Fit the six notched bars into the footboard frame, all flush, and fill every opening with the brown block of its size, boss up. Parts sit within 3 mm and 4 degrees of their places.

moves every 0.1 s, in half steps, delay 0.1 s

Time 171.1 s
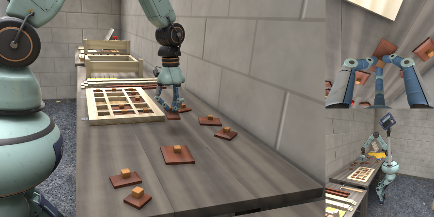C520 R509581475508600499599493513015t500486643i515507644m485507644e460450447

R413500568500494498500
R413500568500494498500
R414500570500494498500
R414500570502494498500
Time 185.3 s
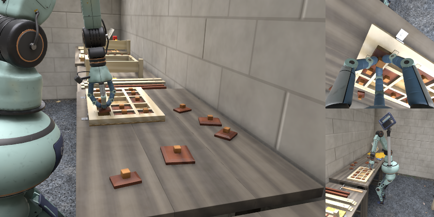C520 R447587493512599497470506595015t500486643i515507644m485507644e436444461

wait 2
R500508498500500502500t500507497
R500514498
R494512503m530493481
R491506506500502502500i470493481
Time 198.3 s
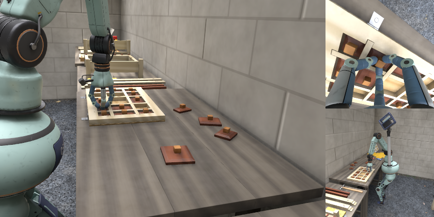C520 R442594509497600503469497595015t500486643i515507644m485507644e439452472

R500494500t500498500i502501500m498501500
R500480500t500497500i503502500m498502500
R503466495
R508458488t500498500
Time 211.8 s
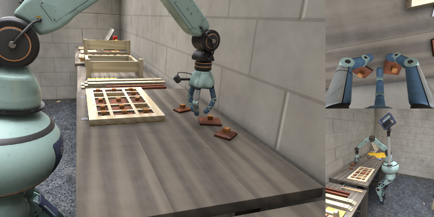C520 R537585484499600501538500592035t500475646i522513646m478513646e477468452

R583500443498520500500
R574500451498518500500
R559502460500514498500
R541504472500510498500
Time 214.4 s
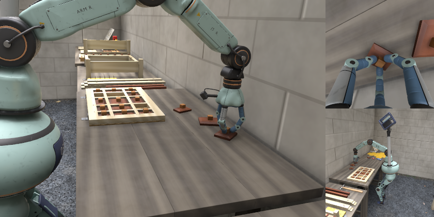C520 R561595468500600500556500583022t500484646i517510646m483510646e491486445

hold
R500496500t500516491i474488483
R500486500t500514492m526488483
R500472500t500513492i474490483m526489483
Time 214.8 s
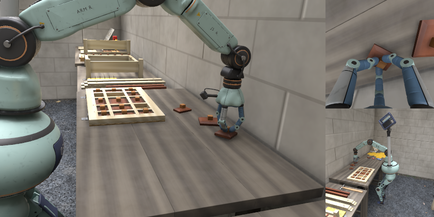C520 R561595468500600500556500583012t500490643i515506644m485506644e490486445

R500454500i474490484
R500444500
R500444500t500512493i475491484m525490484
R500458500
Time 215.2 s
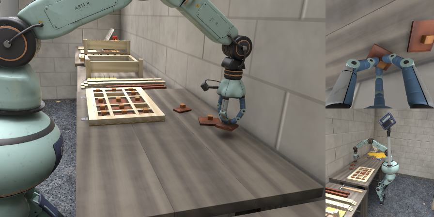C520 R561586468500600500556500583012t500490643i515506644m485506644e488481444

R500480500
hold
hold
R475500517500492498500
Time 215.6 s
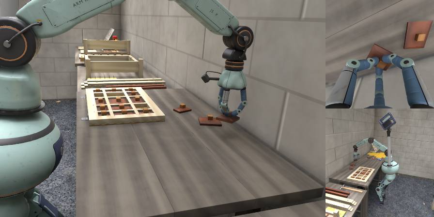C520 R561581468500600500556500583013t500490643i515506644m485506645e487478444

R448500535500482498500i474492485m526491484
R428498551500476498500
R419500557500474498500
R414500560500472498500t500511494i474492484
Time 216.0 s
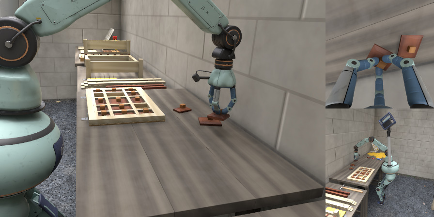C520 R551581474501600500547499588013t500490643i515507644m485507645e482472447

R414500560500472498500
R414500560500472498500
R414500560500472498500t500510495m526491484
R412500562500472498500m526492484
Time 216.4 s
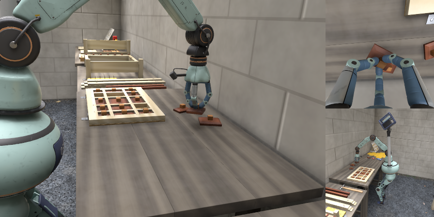C520 R535581485504600500530499595013t500490643i515507644m485507645e472463453

R412500562500472498500
R414500560500472498500t500509495i474493485m525493485
R414500560500472498500t500508495i475494486
R414500560499472496500
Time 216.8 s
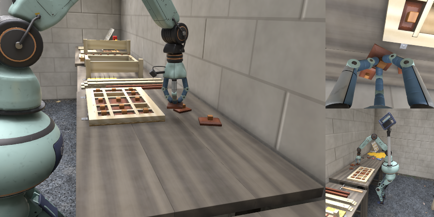C520 R515581499506600500509499600013t500490643i515507644m485507645e463457458

R414500560499472496500t500507496i476494486m524493486
R416498559500472498500i474494485m525493485
R419502557498474498500i474493484m526492484
R432510548498476498500i473493484
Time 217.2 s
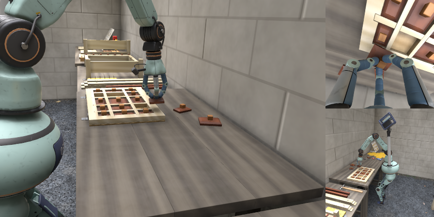C520 R494581513509600501485500599013t500489643i515507644m485507645e454454464

R447516539500482498500m526493484
R468524523500488500500i474494485m526493485
R485528509500494500500
R496518503
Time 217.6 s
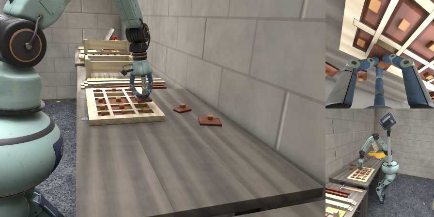C520 R483583521511599501472502596013t500489643i515507644m485507645e449456470

Rm526493484
hold
Rt500506497
hold
Ri473494484
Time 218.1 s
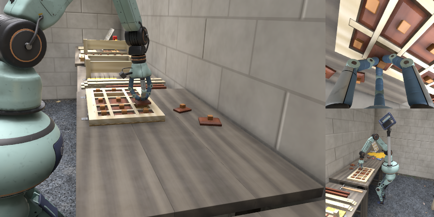C520 R482586521511599502471502596013t500489643i515507644m485507645e450457471

Ri474495485m526494485
Rt500506497
R500502500
R500508500498498502500t500505498
R498514498
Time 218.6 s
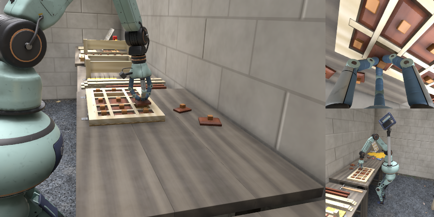C520 R482587521511599502471502596013t500489644i515507644m485507645e450457471

R494512501
R491508504500498502500t500504498i475496486m525495485
R494510503504500507500m525495486
R502514500504500511500i476496487m525496486
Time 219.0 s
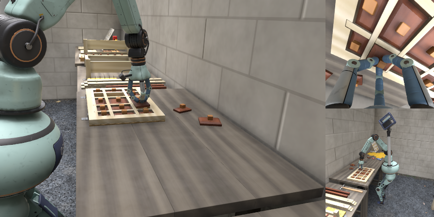C520 R480589522508600501469501595013t500489644i514507644m485507645e450458472

R506518497507500515500t500504498i475496486
R506520499507500517500
R504518497506500511500
R502514498i476497487
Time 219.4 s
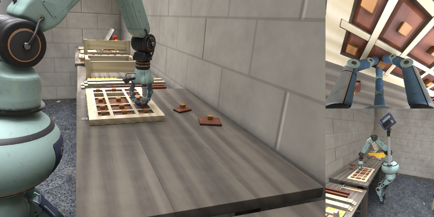C520 R481592521499600505470495595013t500489644i515507644m485507645e455461472

R502508500
hold
Ri475496486m526496485
Rt500503499m526495485
hold
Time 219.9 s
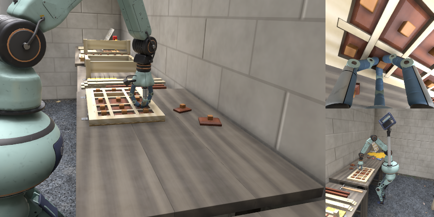C520 R482594521497600507470493595013t500489644i515507644m485508645e456462472

hold
Rt500501499i487496494m513496494
Rt500500499i499500500m501500500
Rt500498500i502501500m498501500
Rt500496500i503502500m497502500
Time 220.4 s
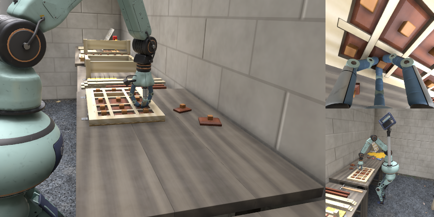C520 R482594521497600507470493595016t500488644i516507645m484507645e456462472

Rt500497500
hold
Rt500496501i500501500m500501500
Rt500494502i500502501m500502501
R500494500t500491502i503503501m497503501
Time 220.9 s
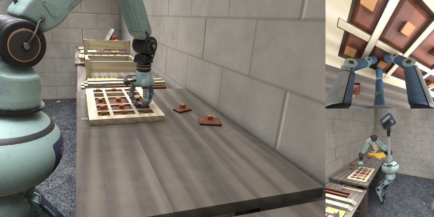C520 R482594521497600507470493595022t500484644i518509645m482509645e456462472

R500482500t500490502i503503501
R504466497t500494502i503502501m497502501
R511456496498502500500t500498501
R534462487498504500500
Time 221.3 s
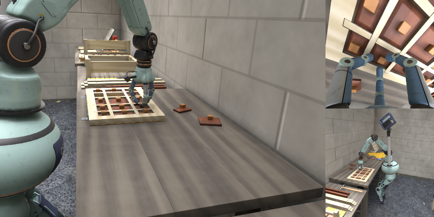C520 R482589521497600507470493595034t500474647i521512646m479512646e455460470

R569478476498508500500
R593492467498512500500t500501500
R601500466496514499500
R603500465496514499500
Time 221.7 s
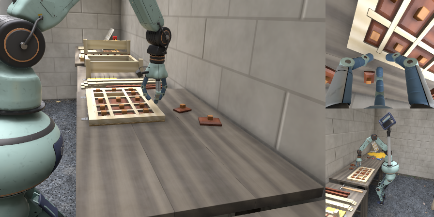C520 R498585516497600505477494597034t500474647i522512646m478512647e459459466

R603500463498514498500
R605500463498514498500
R603500463496514499500
R603500465495514497500
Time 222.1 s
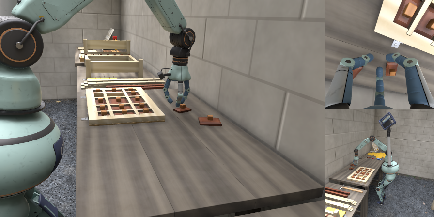C520 R520585508498600503487497599034t500475647i522512646m478512647e469466463

R603500465497514496500
R595500467498512498500
R586500469498510498500
R569502476497510496500
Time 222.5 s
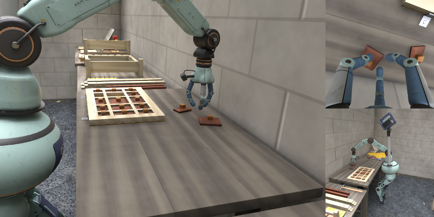C520 R540585502498600501495499600034t500475647i522512646m478512647e478477460

R551504482
R531504490500504498500
hold
hold
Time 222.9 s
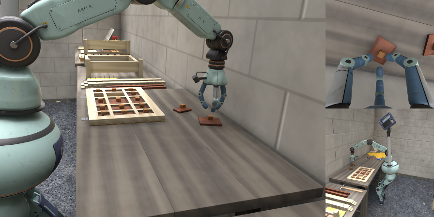C520 R552585498500600500501500600034t500475647i522512646m478512647e484484459

hold
hold
hold
R496520503
R495540505
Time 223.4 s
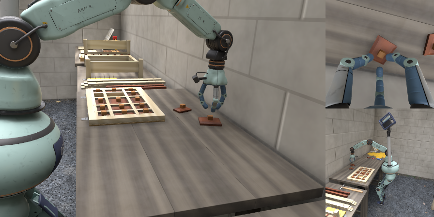C520 R552585498500600500501500600034t500475647i522512646m478512647e484484459

R496542503
R500534500t500501500m501500500
R500524500t500505498i495497498m505497498
R500514500t500502500i498499500m502499500
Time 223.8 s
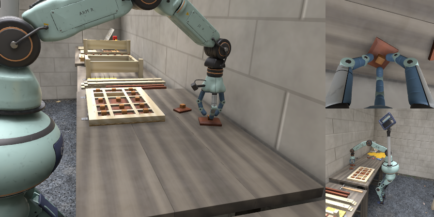C520 R551594498500600500501500600034t500475647i522512646m479512647e485488460

R500506500t500505498i494497498m505497498
Rt500499501i501501501m499501501
Rt500504499i495497498m505497498
Rt500511496i487492494m514492494
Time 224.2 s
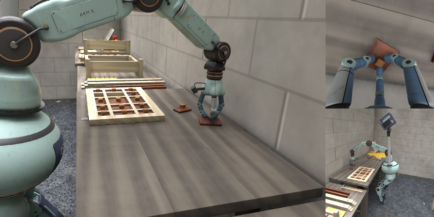C520 R551595498500600500501500600025t500479646i518510645m482510645e486489460

Rt500519490i477487485m524486485
Rt500520489i474486482m526486482
Rt500517490
R500492500t500514492i474489484
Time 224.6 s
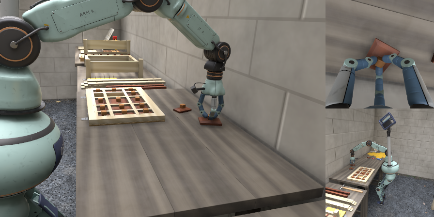C520 R551595498500600500501500600015t500486643i515506644m485506644e486489460

R500480500m526489483
R500462500
R498448500
R498442500
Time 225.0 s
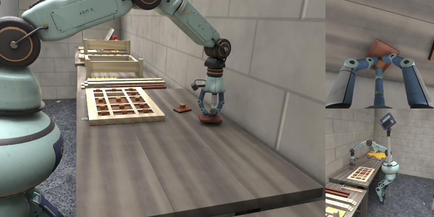C520 R551591498500600500501500600014t500487643i515506644m485506644e485487460

R500448500
R500470500
Ri474490483m527490482
R500500500
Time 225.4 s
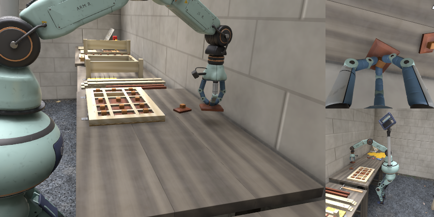C520 R551581498500600500501500600014t500487643i515506644m485506644e482482459

hold
R496500503t500513493i473491483
R474500515500498500500
R447500533500496498500
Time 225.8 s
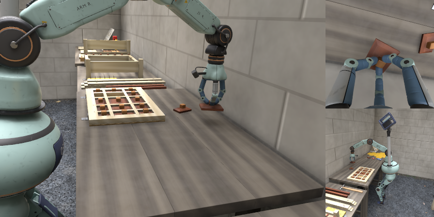C520 R551581499500600500501500600014t500487643i515506644m485506644e482482459

R426498547500494498500
R411498556500492498500
R408500559500492498500m528491482
R408500559500492498500
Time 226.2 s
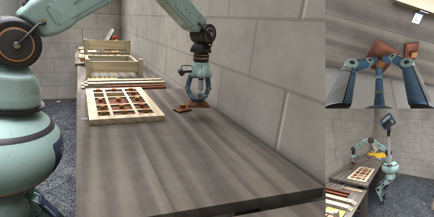C520 R536581508501600500497500600014t500487643i515506644m485506644e475474463

R410498559500492498500
R410500559500492500500i472491482
R408500559500492500500
R408500559500492498500
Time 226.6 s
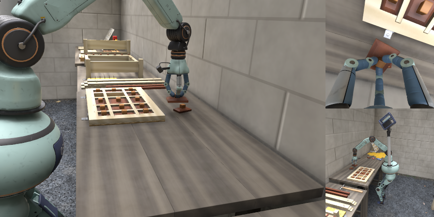C520 R515581520503600499490501600014t500487643i515506644m485507644e465467469

R408498559500492498500t500511494m529491481
R408500559500492500500
R410500559500492500500
R410500559500492498500
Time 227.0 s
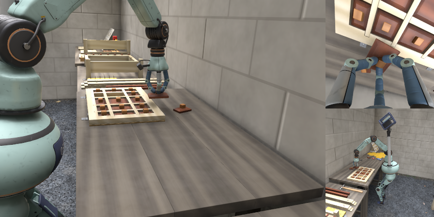C520 R498581531505600499485502599014t500487643i515507644m486507644e456464475

R410500559500492498500i471491481
R408500559500492500500
R407500557500492500500
R408500559500492498500
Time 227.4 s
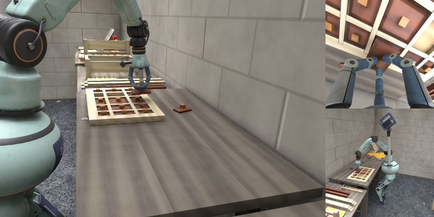C520 R475581545506600499479502598014t500487643i515507644m485507644e446464482

R410500559500492498500t500510495m530491480
R413502556500492500500
R426506547500494500500i470492481
R442514538500496500500
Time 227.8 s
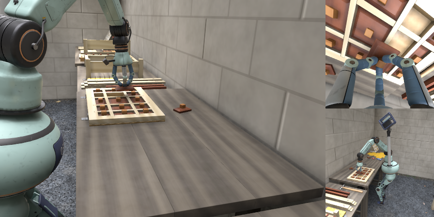C520 R455581557508600499473503596014t500487643i515507644m486507644e436467489

R464522523500496500500
R484526511
R496518503t500509495
hold
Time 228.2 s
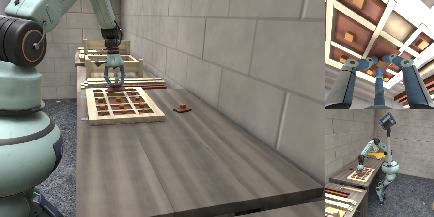C520 R446585563508600498470504595014t500487643i515507644m485507644e432471494

R500500498
Rt500509496
hold
Ri470493481
